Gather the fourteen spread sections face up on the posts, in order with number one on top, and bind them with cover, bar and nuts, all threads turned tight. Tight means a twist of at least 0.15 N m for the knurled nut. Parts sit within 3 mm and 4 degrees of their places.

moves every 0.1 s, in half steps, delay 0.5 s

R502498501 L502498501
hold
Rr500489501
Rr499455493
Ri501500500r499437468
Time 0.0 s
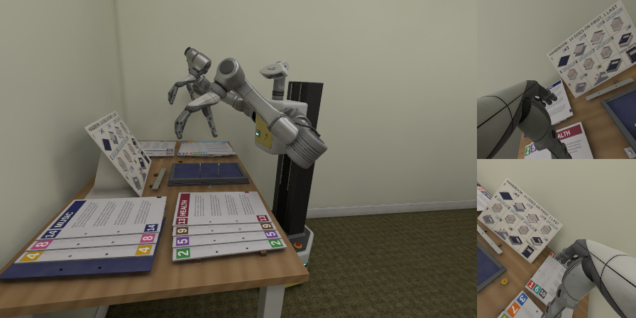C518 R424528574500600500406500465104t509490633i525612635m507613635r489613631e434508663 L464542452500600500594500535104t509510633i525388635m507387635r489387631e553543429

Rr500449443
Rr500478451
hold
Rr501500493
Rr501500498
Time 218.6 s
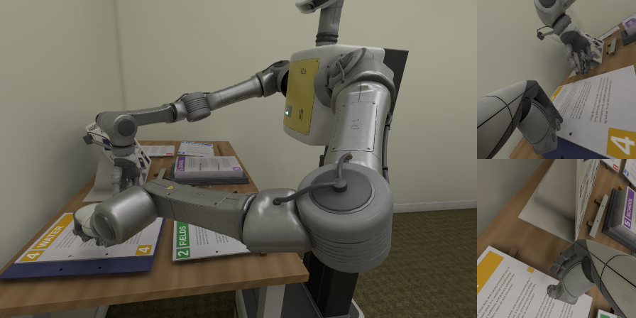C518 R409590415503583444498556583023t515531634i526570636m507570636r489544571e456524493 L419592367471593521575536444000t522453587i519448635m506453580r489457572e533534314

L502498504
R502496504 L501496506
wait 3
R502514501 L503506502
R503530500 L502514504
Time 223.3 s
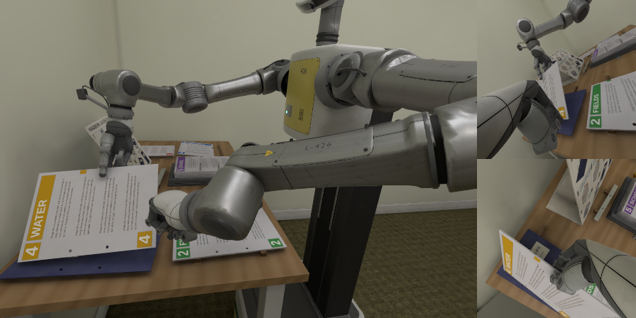C518 R415556391500567426487574566000t519552631i525567634m507565633r489544564e454515488 L466574353472593525569538438000t522453587i519449634m506453580r489457572e571498297

R544496600484490495500t503530481
R542500602482490496500t503530481
R541502603482490496500t503530481
R540504605484492495500t503530481
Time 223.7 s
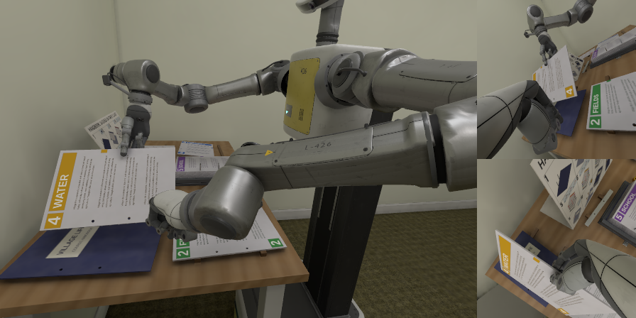C518 R423547407505559420482580558000t519551631i526566635m508565634r489546561e452517507 L466574353472593525569537438000t522453587i519449634m506453580r489457572e571498297

R537508605484492495500t503530481
R536510604484492495500t503530481e571534601
R536510604484494495500t503530481
R534510605482496496500t503530481
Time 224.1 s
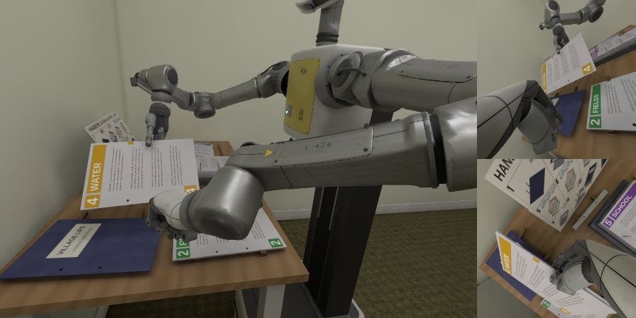C518 R431546425511551414481585548000t519551631i526566635m507565634r489546560e458526532 L466574353472593525569538438000t522453587i519449634m506453580r489457572e571498297

R533514604482496496500t503530481
R532516606484496495500t503530481m499486493
R530516605485498496500t503530481
R528516603485498496500t503531481
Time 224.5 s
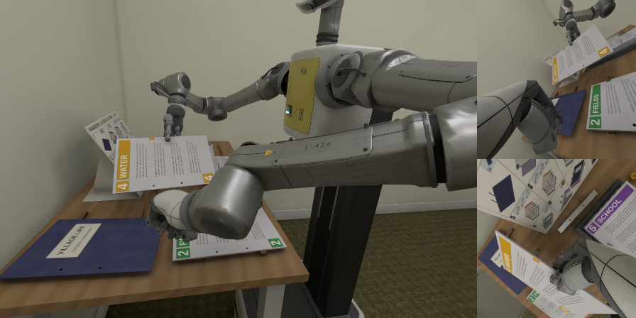C518 R441548450517539410481591536000t519551631i526566634m507565634r489546560e472532556 L466574353472593525569537438000t522453587i519449634m506453580r489457572e571498297

R527516602485498496500t503531481e598506556
R525518601485500496500t503531481e597510545
R524520602485502496500t503531481e593504540
R524522602485502496500t503531481
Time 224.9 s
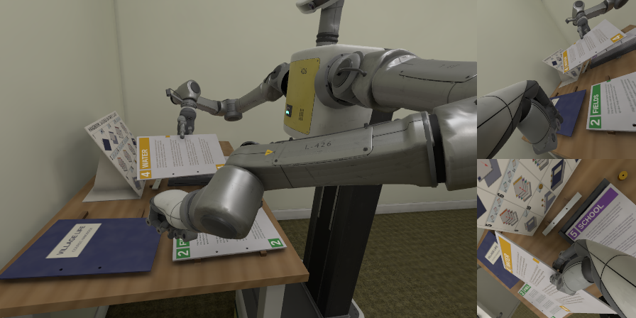C518 R447550473520528406483595525000t519551631i526566634m506565633r489546560e491535576 L466574354472593525569538438000t522453587i519449634m506453580r489457572e571498297

R523524601485502496500t503531481
R521524603487504497500t503531481i496482492m500486494
R520526602487504497500t503531481
R518528600487504497500t503531481
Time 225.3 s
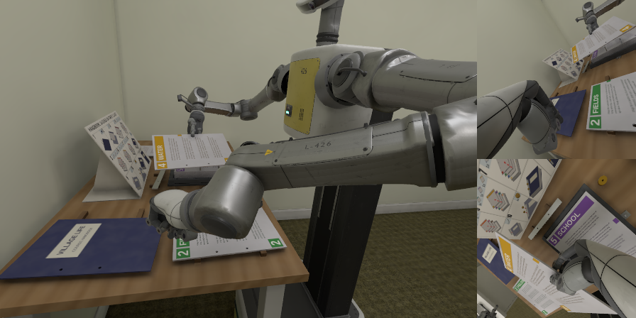C518 R453554495520518404485598515000t519551631i526566634m506565633r489546560e513535590 L466574354472593525569537438000t522453587i519449634m506453580r489457572e571499297

R517532599487506497500t503531482
R515534598488508499500t503531482
R515540595490508500500t503531481
R511544587491508498500t503531481
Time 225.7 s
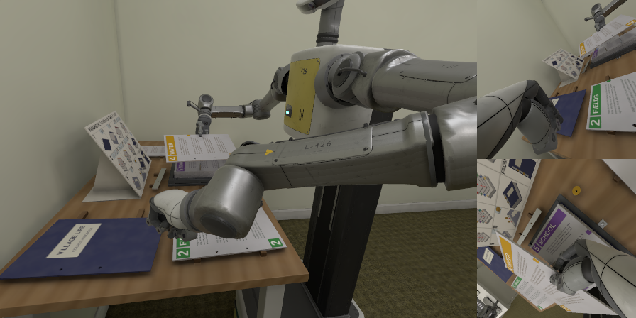C518 R458559518518509402487599506000t519551631i524566634m507565634r489546560e532534596 L466574354472593525569537438000t522453587i519449634m506453580r489457572e571499297

R508546565494508498500t503531481i499482493
R506542541496506499500t503531481
R504526518t503531481
R502508504498500499500t503531481
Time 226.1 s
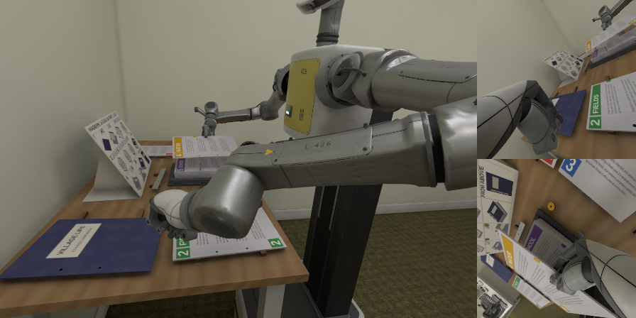C518 R461566540513500401488599499000t519551632i524566634m507565634r489546560e544535597 L466574354472593525569537438000t522453587i519449634m506453580r489457572e571499297

Rt503531481
Rt503531481
Rt503531481
Rt503531481
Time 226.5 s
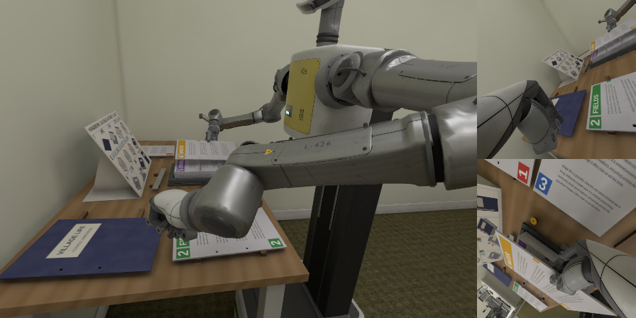C518 R462575553508496400489599495000t519551632i526566634m508565634r489546560e547538596 L466574354472593525569537438000t522453587i519449634m506453580r489457572e571499297

Rt503531481i497483493
Rt503531481
Rt503531481
Rt503531481
Rt503531481
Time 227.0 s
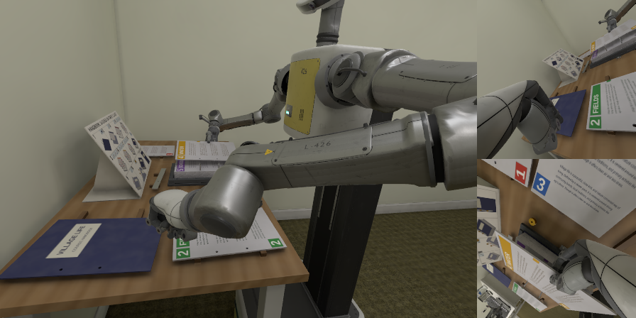C518 R462575553508496400489599495000t519551632i526566634m508565634r489546560e547538596 L466574354472593525569537438000t522453587i519449634m506453580r489457572e571499297

Rt503531481
R502498497t503531481 L502500497
Rt503531481
Rt503531481
R501496498t503531481
Rt503531481
Rt503531481
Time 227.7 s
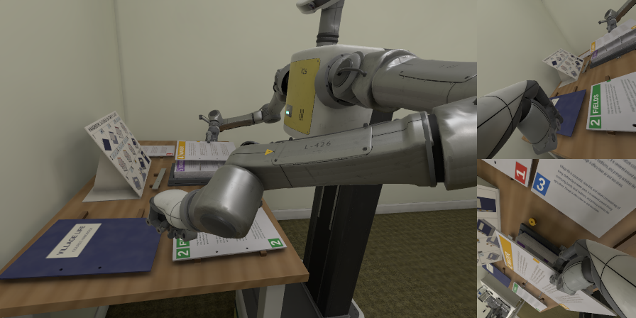C518 R462575553508496400489599495000t519551632i525566634m508565634r489546560e547538596 L466574354472593525569537438000t522453587i519449634m506453580r489457572e571499297

R503496490497500500500t503531481
R508490471t503531481
R512486456497500498500t503531481
R513484451498500496500t503531481
R510486455t503531481
R510492462498500499500t503531481
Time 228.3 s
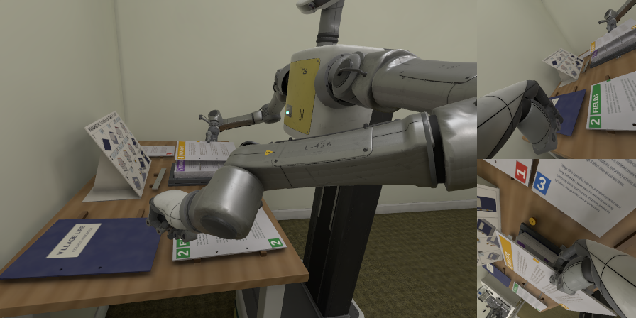C518 R462575553508496400489599495000t519551632i525566634m508565634r489546560e547538596 L466574353472593525569537438000t522453587i519449634m506453580r489457572e571499297

R509500469t503531481
R507506475t503531481
R505512484t503531481m498486494
R503518492t503531481
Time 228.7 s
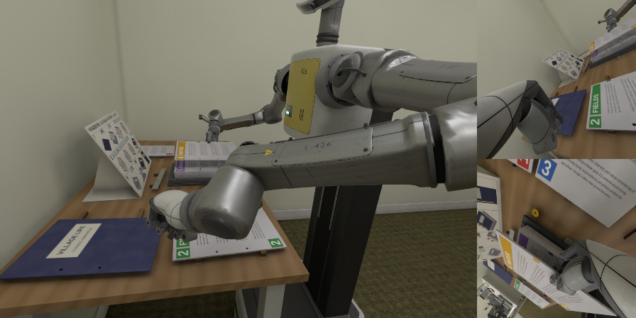C518 R463573544508495400491599494000t519551632i525566634m508565634r489546560e549539596 L467574353472593525569537438000t522453587i519449634m506453580r489457572e571499297

R502514497t503531481
R501506498t503531481m499487494
R501500498t503531481
Rt503531481
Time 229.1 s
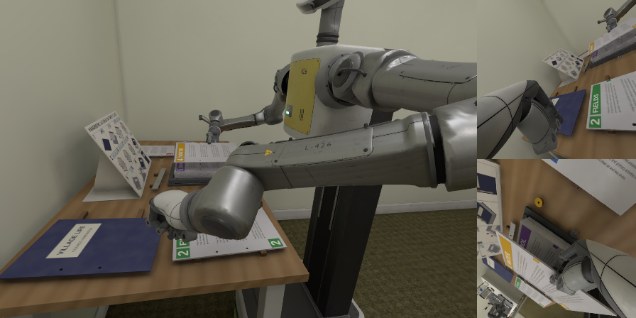C518 R465573538508495400491599494000t519551632i525566634m508565634r489546560e550540595 L466574353472593525569537438000t522453587i519449634m506453580r489457572e571499297

Rt503531481
Rt503531481
Rt503531481
Rt503531481
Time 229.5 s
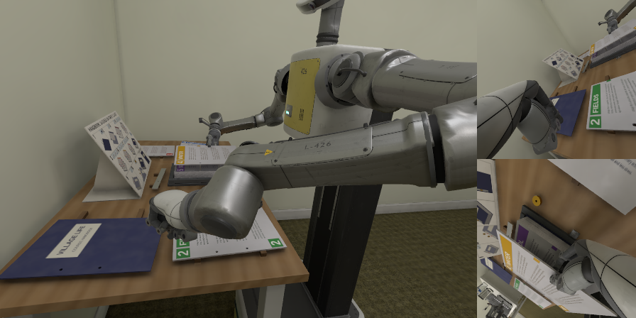C518 R465576536508495400491599494000t519551632i525566634m507565634r489546560e550542594 L466574353472593525569537438000t522453587i519449634m506453580r489457572e571499297

Rt503531481
Rt502531481
Rt502531481
R503500500501500498500t502531481
R502504501504500498500t502531481
R500508500510500497500t502531481
R500510500517500498500t502531480
R500510500521500496500t502531480
R500510500525502494500t502531481
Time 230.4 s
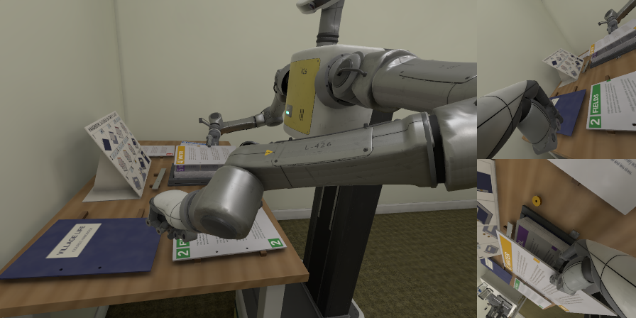C518 R465576536508495400491599494000t519551632i525566634m507565634r489546560e550542594 L466574353472593525569537438000t522453587i519449634m506453580r489457572e571499297

R500506500526502495500t500516492i499491497m500493497
R500502500527500498500t500499500i500499500m500499500
R502498501527500501500i500501500m500501500
R499496502527502501500t500499500
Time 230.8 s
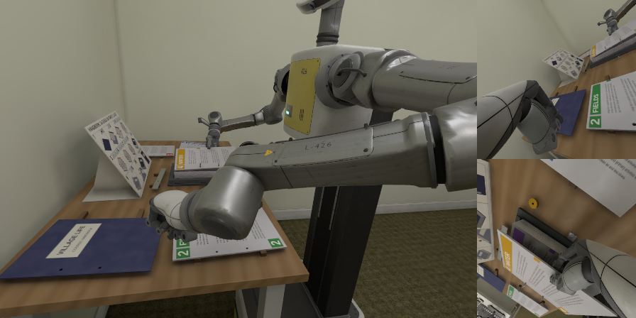C518 R465579536508504400494600504000t519551631i525566634m507565634r489546560e549540595 L466574353472593525569537438000t522453587i519449634m506453580r489457572e571499297

R500496503527500501500i500501500m500500499
R502496501526500502500t500499500i500501500m500500499
R502496501526500502500t499495500i500505500m500504499r500500501
R500498503527500501500t498487501i500507500m500506500r500498505e477470507
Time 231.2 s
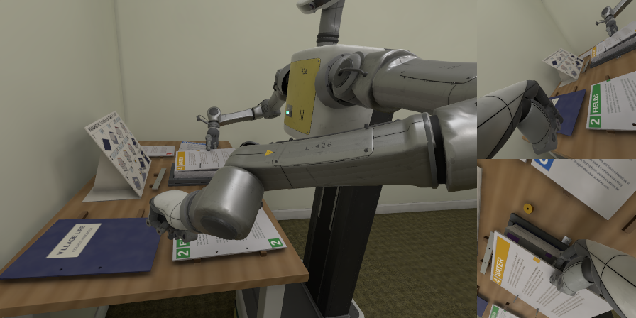C518 R464581536508521403497598521000t519550631i525566634m507565634r489546560e546532599 L467574353472593525569537438000t522453587i519449634m506453580r489457572e571499297

R500500503527500501500t497486502m500506500r500499506
R499502502527500501500t498489502i500503501m500504501r500499506
R500500503527500501500t499494502i500502501r500499506
R500500503524500501500t499497501
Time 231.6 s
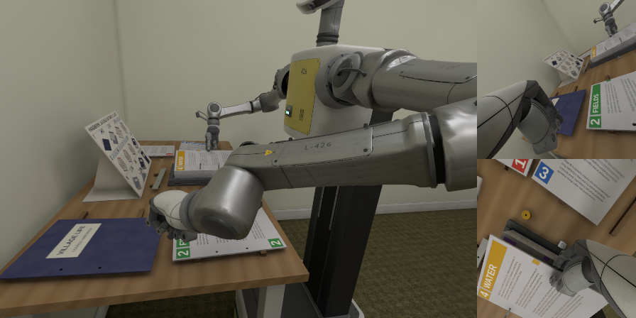C518 R464582537506543410496590542004t518549632i525569635m507568634r489546560e543524602 L466574353472593525569537438000t522453587i519449634m506453580r489457572e571499297

R499500507519500502500r500499503
R499500512514500501500t500499500
R499494514513500500500i500499500m500499500
R499482514513500500500m500498500
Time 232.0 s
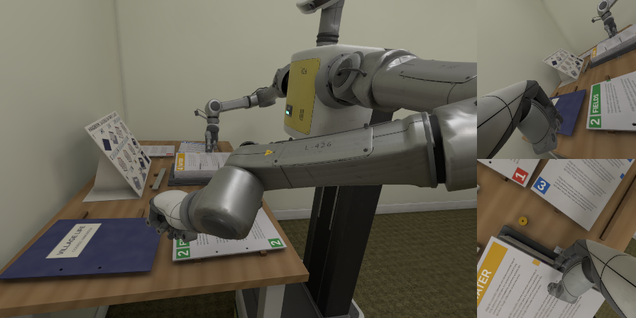C518 R463583537506560420495580560026t516534634i526576635m507576635r489545567e538517603 L467574353472593525569537438000t522453587i519449634m506453580r489457572e571499297

R500464510512500501500i500498500m500497500
R499442504510500500500i500498500m500497500
R501440488i500497500m500497500
R503454470497502500500i500497500m500497500
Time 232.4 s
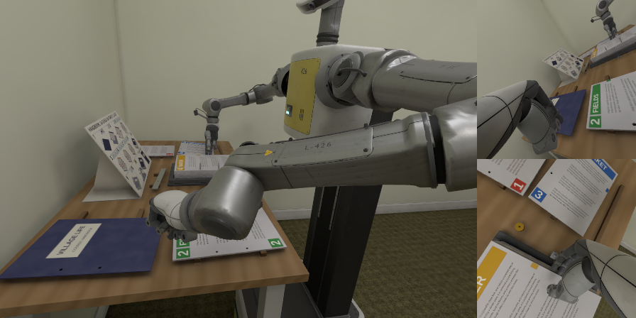C518 R463584539505570429495572570029t515532634i526577636m507577636r489543571e534513604 L466574353472593525569537438000t522453587i519449634m506453580r489457572e571499297

R503472467493502499500i500497500m500497500
R504490482496502499500i500497500
hold
Ri500499500
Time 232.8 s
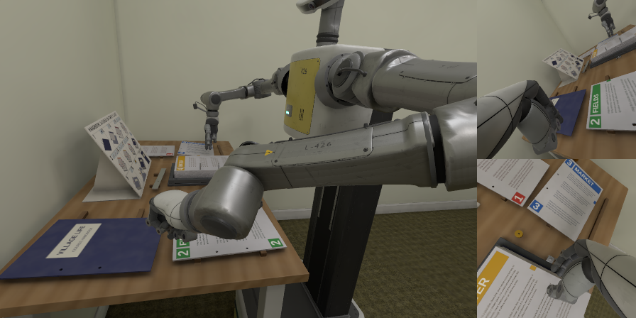C518 R462575542505576435495565576027t515531634i525574636m507573636r489543571e531506605 L467574353472593525569537438000t522453587i519449634m506453580r489457572e571499297

hold
hold
hold
hold
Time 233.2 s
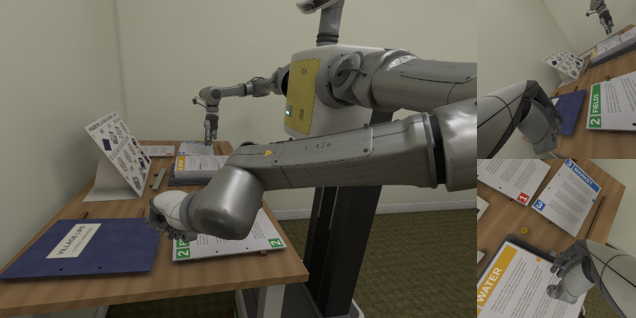C518 R463570536504574433496567574023t515531634i525570636m507570636r489543571e529504604 L466574353472593525569537438000t522453587i519449634m506453580r489457572e571499297

R496494482
R491488465
R490490461
R493494467
R499498479
hold
R503498500
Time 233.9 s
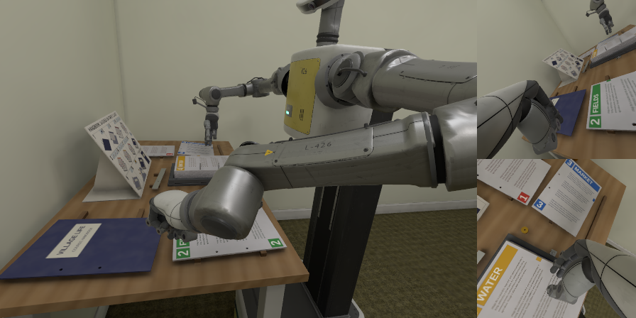C518 R462570535504574433496567574023t515531634i525570636m507570636r489543571e528505604 L467574353472593525569537438000t522453587i519449634m506453580r489457572e571499297

hold
B500499499
B502495493
B504486481
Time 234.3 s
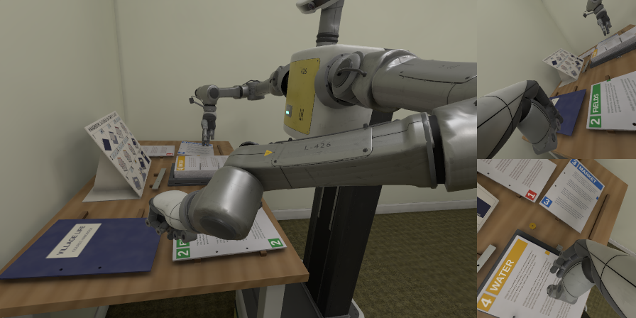C518 R460569528504574433496567574023t515531634i525570636m507570636r489543571e522509602 L466574353472593525569537438000t522453587i519449634m506453580r489457572e571499297

B506475467
B508465455
B510457445
B511451436
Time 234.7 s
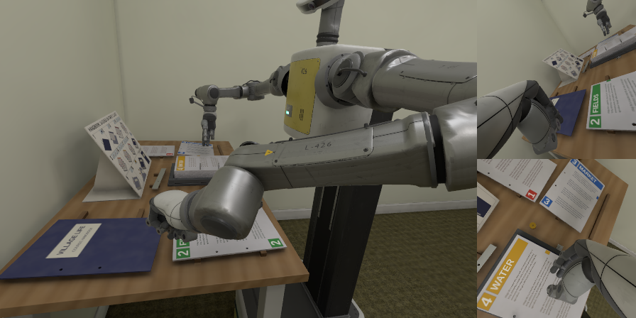C518 R460569528504574433496567574023t515531634i525570636m507570636r489543571e522509602 L466574353472593525569537438000t522453587i519449634m506453580r489457572e571499298

B512446430
B512444427
B512443426
B511445428
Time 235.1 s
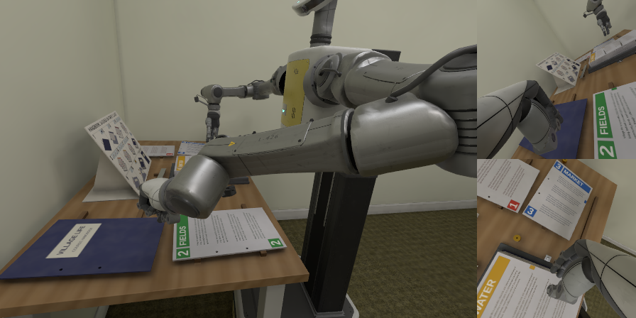C518 R464568547498575433503567574023t515531634i525570636m507570636r489543571e532509616 L453574373475593528563538432000t522453587i519449634m506453580r489457572e552499308

B511448433
L502498497 B510455441
B509462450
L501500493502500501500 B507471462
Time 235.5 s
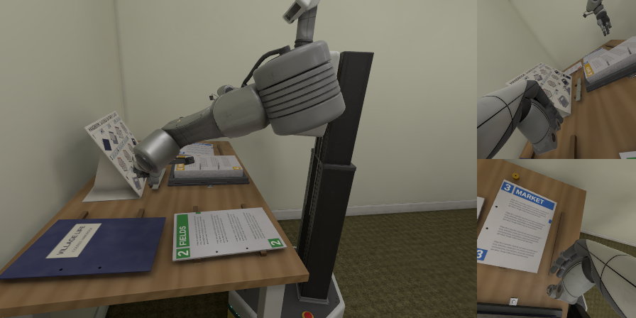C518 R477569591484574435518567572023t515531634i525570636m507570636r489543571e558509644 L431574423481593532548537420000t522453587i519449634m506453580r489457572e514499339

B505482475
R499496494 B502492489
hold
hold
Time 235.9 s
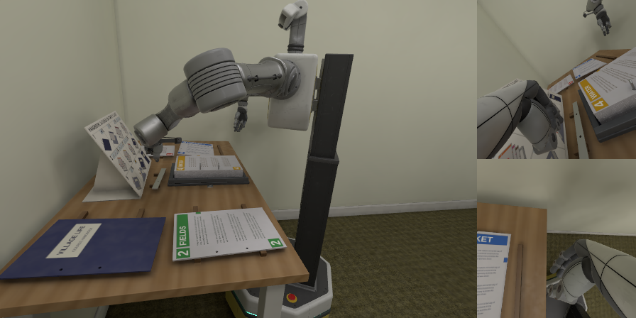C518 R496569627472574439531567567023t515531634i525570636m507570636r489543571e588509665 L420574470487593535532537413000t522453587i519449634m506453580r489457572e484499375

hold
hold
hold
hold
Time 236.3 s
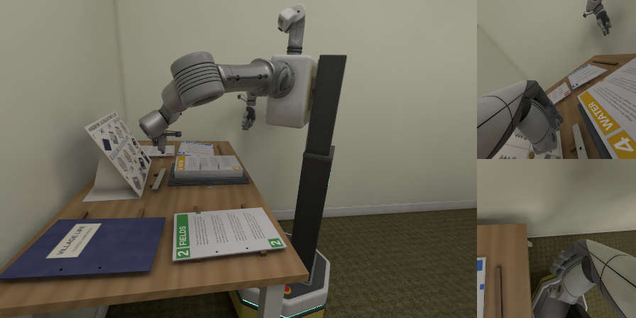C518 R509569645466574442537567564023t515531634i525570636m507570636r489543571e601509672 L418574496490593536523537410000t522453587i519449634m506453580r489457572e474499391

hold
R493498489500504500500 L494496523500502500500
R483500479500510500500 L487492556500506500500
R472502473501514498500 L480490581502508501500
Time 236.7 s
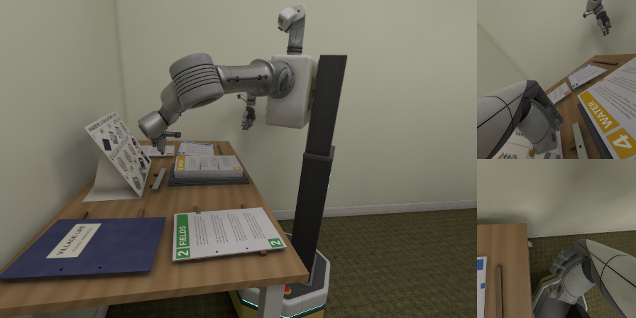C518 R509568644466574442538567564023t515531634i525570636m507570636r489543571e601509672 L418574495490593536523538410000t522453587i519449634m506453580r489457572e474499391

R465502467501518498500 L479490595502510501500
R461500459498520499500 L483490600502510501500
R458500457497520500500 L487492601502508501500
R456500456497520500500 L490494604502508501500
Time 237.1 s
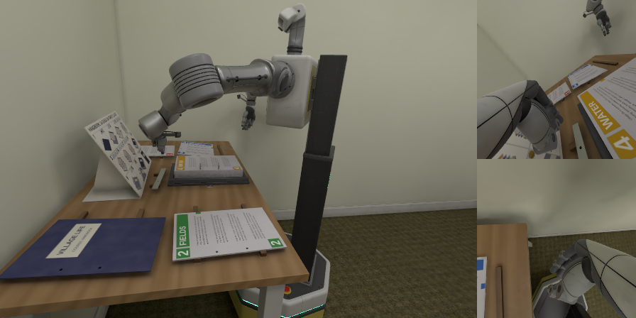C518 R508568643466574442538567564023t515531634i525570636m507570636r489543571e600510672 L418574497491593536523538410000t522453587i519449634m506453580r489457572e473500392

R456500456498520499500 L493496603502510501500
R455502457500520500500 L494500605503510502500
R455504457499520502500 L499502606504508501500
R456504456497520500500 L503504604503508500500
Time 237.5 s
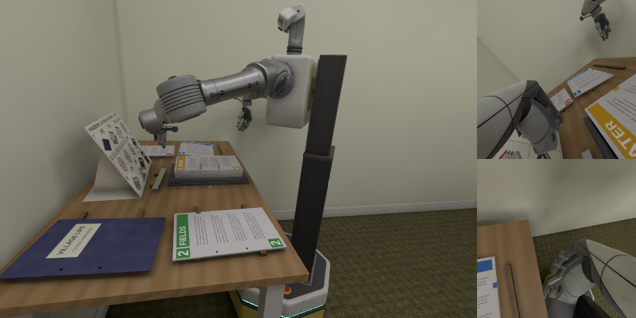C518 R500569637459575447547567558023t515531634i525570636m507570636r489543571e590518673 L413572517494593537516538409000t522453587i519449634m506453580r489457572e462512402

R456504456497520500500 L504506602502508501500
R455506457499520502500e434520487 L507510602502508501500
R456508458499518502500e437512486 L507514602502506501500
R456512458496518502500e442520480 L508520600502506501500
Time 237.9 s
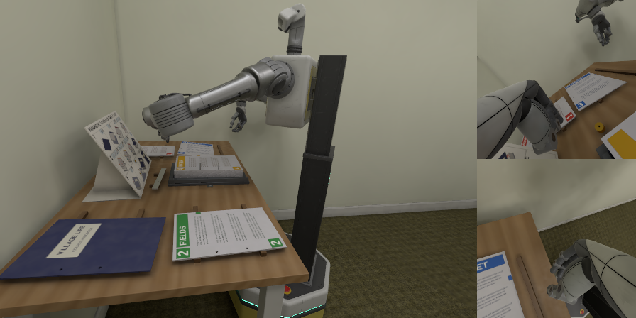C518 R490570628452574453555567549023t515531634i525570636m507570636r489543571e576527672 L411572540496592539509539408000t522453587i519449634m506453580r489457572e451524419

R458516460496518502500e445530473 L511524600503508502500
R458522462498518503500 L513534597503506502500
R463528466498516503500 L512544588502506501500
R474534472499510502500 L511554567
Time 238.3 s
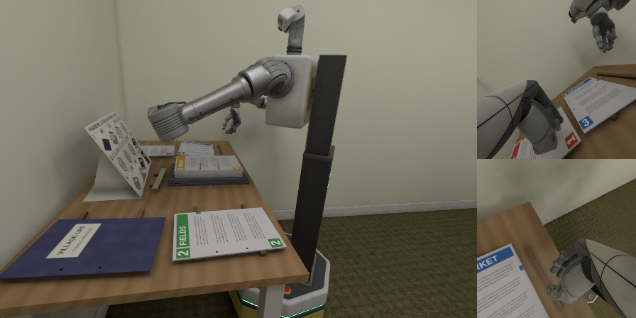C518 R479571618445573460562568539023t515531634i525570636m507570636r489543571e561534668 L412574563499592540503540408000t522453587i519449634m506453580r489457572e444532439

R482536481499508502500 L508560545502502501500
R490532487 L507554521
R496524492 L502538504
R499512494 L501526496
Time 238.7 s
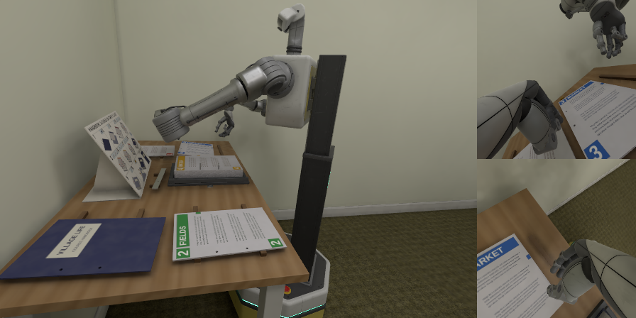C518 R469575610439572467566569529023t515531634i525570636m507570636r489543571e550539663 L414580586501591541498541409000t522453587i519449634m506453580r489457572e440538460

L502520497
L501518498
R503498500 L501516498
R503498500500502500500 L501514498i499499500
